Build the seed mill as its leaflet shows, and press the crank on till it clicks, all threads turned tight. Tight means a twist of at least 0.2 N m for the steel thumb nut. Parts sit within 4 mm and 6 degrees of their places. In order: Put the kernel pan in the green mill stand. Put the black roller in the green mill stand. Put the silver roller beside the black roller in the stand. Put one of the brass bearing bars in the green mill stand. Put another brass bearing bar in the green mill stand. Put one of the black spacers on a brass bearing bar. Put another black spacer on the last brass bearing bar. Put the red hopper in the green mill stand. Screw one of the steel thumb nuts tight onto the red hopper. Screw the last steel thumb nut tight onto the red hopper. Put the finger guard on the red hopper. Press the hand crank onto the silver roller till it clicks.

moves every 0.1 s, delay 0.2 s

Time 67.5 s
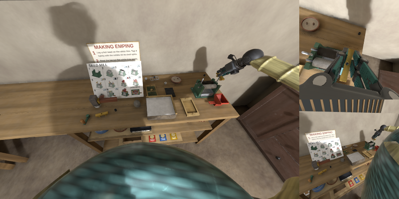C550 R645619414496585553600499509017e680570268

R500504500
R499503500
R499502500
R499501499
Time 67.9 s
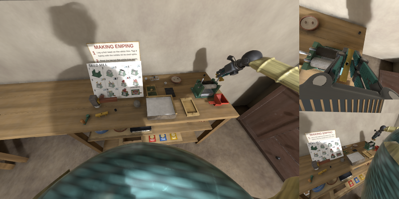C550 R645622414496585553600499509017e680570268

R499501499500499500500e500506501
Re500504500
hold
hold
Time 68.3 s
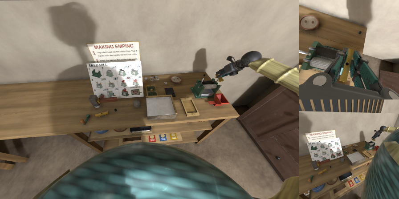C550 R645623414495585553599499510017e680571268

hold
R499501500
R500504500
R500507499
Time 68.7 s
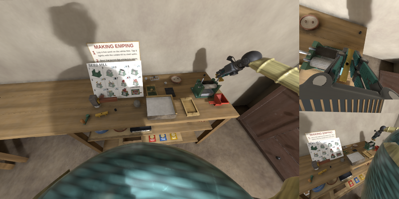C550 R645622414495585553599499510017e680571268

R499509499
R499511500
R499512500
R499512500
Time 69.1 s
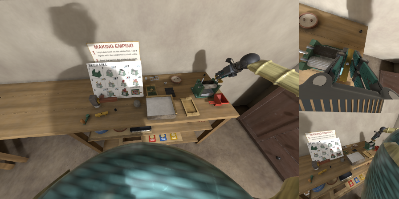C550 R645626414495585553599499510017e680572268

R499511499
R499509499
R499506500
R499503500
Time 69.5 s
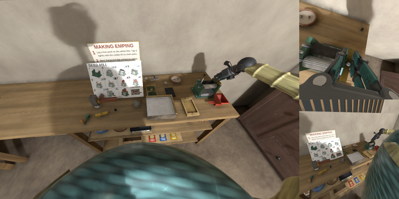C550 R645632414495585553599499510017e680573269

R499501499
hold
hold
R500501500499500500522
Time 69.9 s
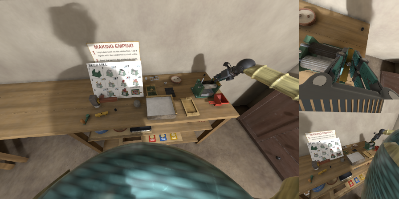C550 R645633414495584554599499510017e680574269

hold
R499500500
hold
hold
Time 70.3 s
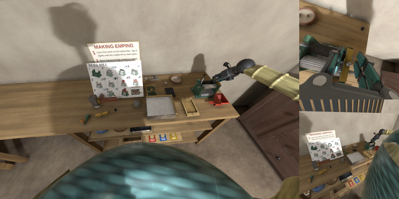C550 R645634414495585553599499510040e680574269

R499496500
R499491500
R498482499
R496475499
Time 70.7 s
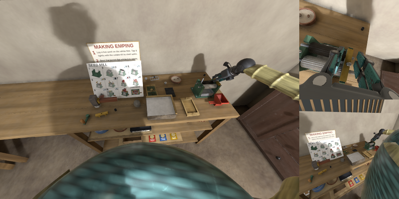C550 R645632414495585553599499510040e680574269

R489473497500498499500
R481473495499496499500e500496500
R471477492499494498500
R462482489499493497500
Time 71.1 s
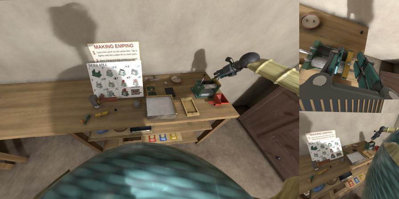C550 R642622413495585553599499512040e680571268

R452488487499491497500
R445494485498489497500
R442499484498488497500
R440501484499487497500e495499513
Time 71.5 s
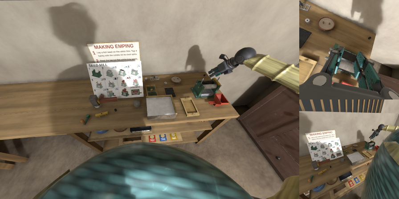C550 R624616408492586551597495524040e680569270

R440503483499487497500e493502517
R439505483500488498500
R439505484501488498500
R440506483501487498500
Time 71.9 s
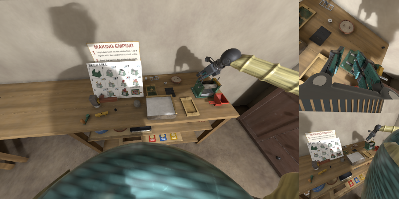C550 R598616401487587548590491542040e677568276

R440507483501487499500e489500522
R440508483501487499500e487503525
R440509483500487500500e484504528
R441508483500487500500e482502529
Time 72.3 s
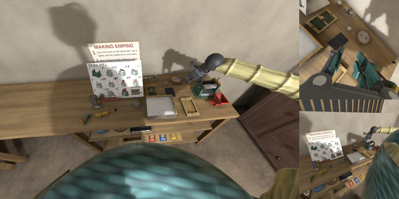C550 R572619394481586547581487558040e673566285

R441509483500487500500e481503530
R440508483499487501500e480503531
R440508483499487501500e476502533
R440509483498487501500e475503533
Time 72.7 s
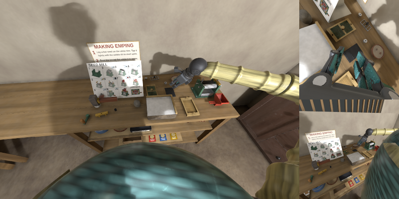C550 R546623386472586542568487572040e665568298

R440509483498486501500e470505535
R441508483498486502500e470505533
R441508483498486502500e467507533
R441508482498486502500
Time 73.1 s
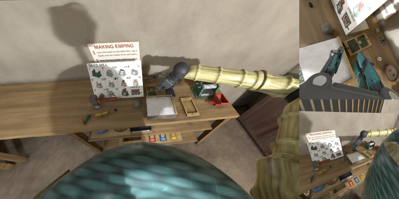C550 R520627379464587533552489585040e653570313

R441508483497486502500
R441509483497487501500e458509533
R440508483497486501500
R441508483497486502500
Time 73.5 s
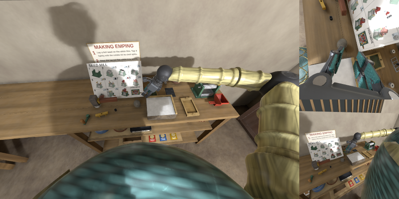C550 R494631372456587521533494594040e637571327

R441509482496486502500e452511527
R442509483496486501500e451513525
R441508483497487502500e450514522
R441507483498487502500e448513520
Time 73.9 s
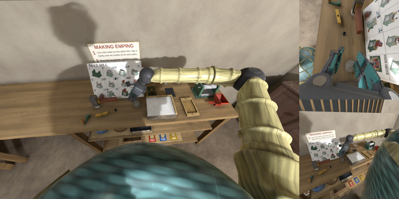C550 R468635364452587507513500599040e616575341

R442510483498487503500e447516517
R442512484499487504500e450521513
R443511485500488504500e451521510
R445514483501489504500
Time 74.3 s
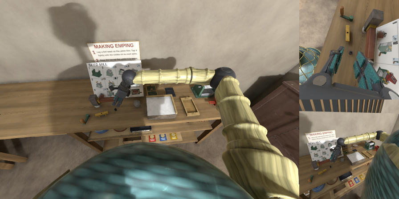C550 R442639356449586493493504600040e593581349

R451512486501490505500
R459510489501492505500
R470509492501494503500
R478506494501496502500
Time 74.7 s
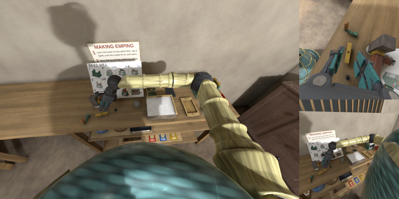C550 R419645350446583485476502597040e572590353

R487503497501498502500
R494502498500499502500
R498501500
R500500500500500500500
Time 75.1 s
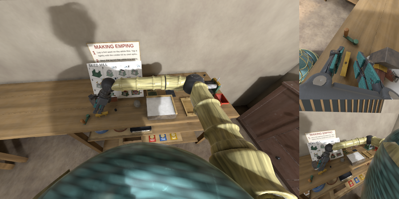C550 R411647347445582482470501595040e562594353

R500500500
hold
hold
hold
R501500500
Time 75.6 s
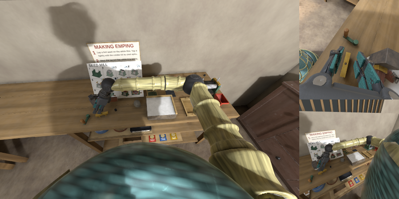C550 R410647347445581482470501595040e562594353

hold
R501501500
hold
hold
hold
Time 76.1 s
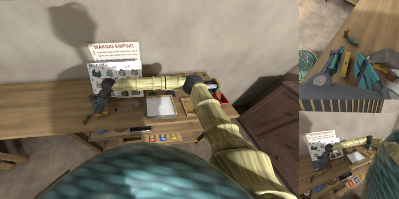C550 R411648347445581482470501595040e562595353

R500502500
R499506500
R499510500
R499513499
R500515499
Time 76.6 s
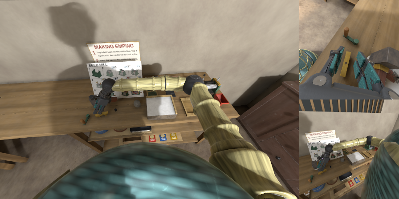C550 R411649347445581482470501595040e562595353

R500515500
R500513501
R500511500
R500508500
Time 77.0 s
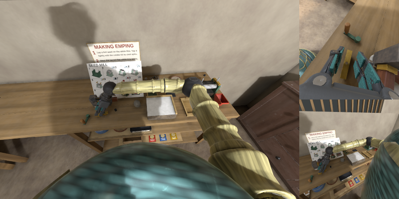C550 R411655347445581482470501595040e562598352

R500505500
hold
hold
hold
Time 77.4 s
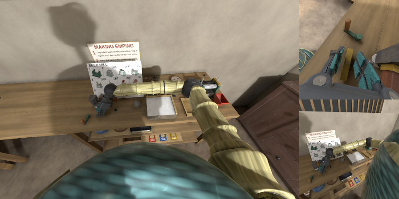C550 R411659347445581482470501595040e561600352

R500500500500500500461
hold
hold
hold
hold
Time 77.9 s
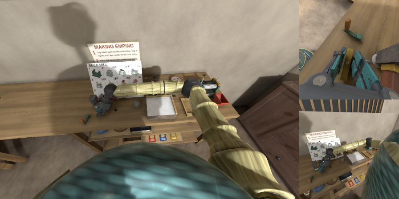C550 R411659347445581482470501595017e561601352

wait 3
R500496500
R500491500
R503485501e504495501
R507481502501501500500
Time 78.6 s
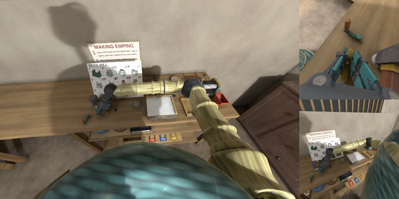C550 R411658347445581482470501595017e561600352

R515479504500504499500
R522478506500506498500
R532481509500507497500
R539484511499509497500
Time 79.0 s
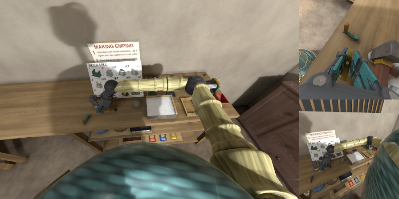C550 R415650349445582485474501597017e565596352

R545487514499511496500e540483496
R549489515500512496500e541483494
R550490516501512496500e545484491
R551490516501513497500e544482489
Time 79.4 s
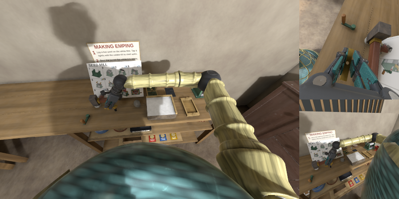C550 R433643354447585493489502599017e580587352

R551490516501514498500e544481487
R551491515502514498500e546488484
R551489516503513498500
R551490516503513499500
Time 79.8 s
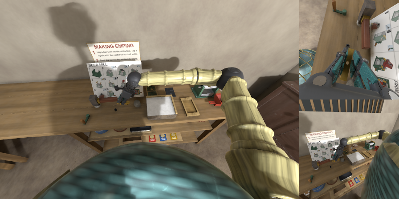C550 R455639361450586505509500600017e600580347

R551491517503514499500
R552489517503514499500e541491478
R551489516503514499500e539493476
R551489516503514499500e537492475
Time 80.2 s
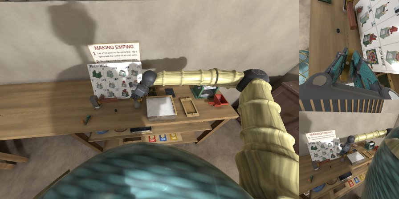C550 R478636369454586519530495595017e620576339

R551489516502514498500e534489475
R550490516502514498500e532492475
R550491516501514499500
R551489517501513499500
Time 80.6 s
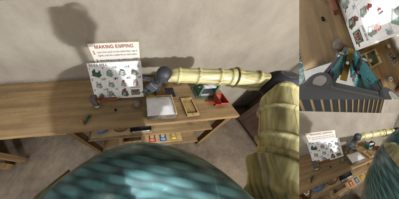C550 R500630376460586532549490587017e637570328

R551491516501513499500
R551489516501513500500e526498472
R551490516501513500500
R552490516501513500500
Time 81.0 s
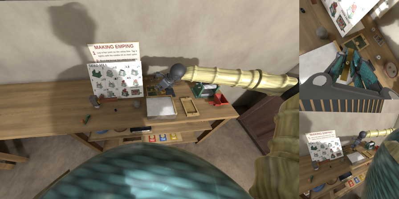C550 R523626383468586541565489575017e650569316

R551489516500514500500
R550489516499513500500e517497476
R551489516499513500500e518499475
R551490516499513501500e516499476
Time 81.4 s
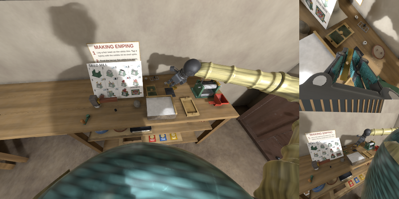C550 R546622390476585547579489560017e661567303

R551490516499513501500e514498478
R550490515498512501500
R550489516499512502500
R551490516500513502500
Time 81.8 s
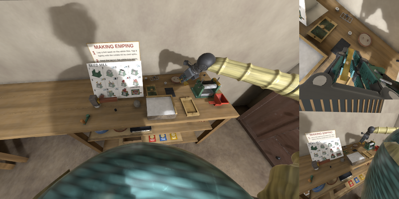C550 R569618397484586549589492544017e668567293

R551491515501513502500
R550492515502512503500e510503480
R546495514503511503500e509506482
R541499513503510502500e507506486
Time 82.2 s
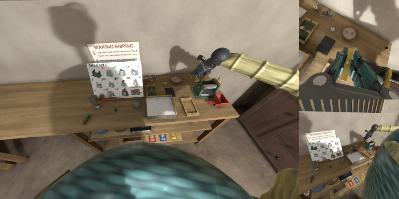C550 R591614404490585551596495527017e673565284

R532503511502508502500
R523508507502506501500
R514509504502504500500
R508508502501503500500
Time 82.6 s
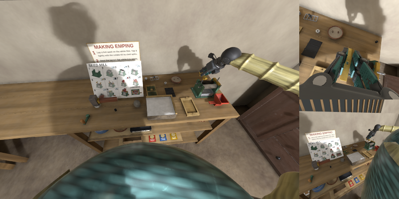C550 R608614409494583555599499513017e676568278

R503506501
R500504500
R499502500
hold
